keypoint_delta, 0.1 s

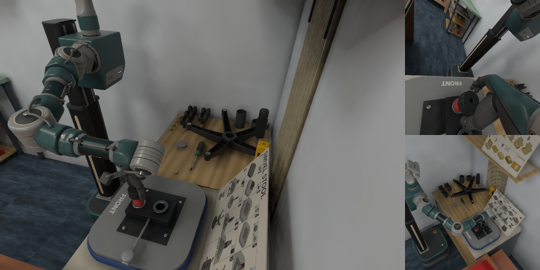R -198 550 486, 0 100 0, -60 0 80, 67, tips 15 6 124, 24 87 126, 6 88 126, -10 40 66, -21 39 60. Base. Camera 1429, 1 57 82, 100 -2 0

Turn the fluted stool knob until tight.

R500500501497500504504500495t500505500i500496500m500495500r500500500l500500500 B500500500
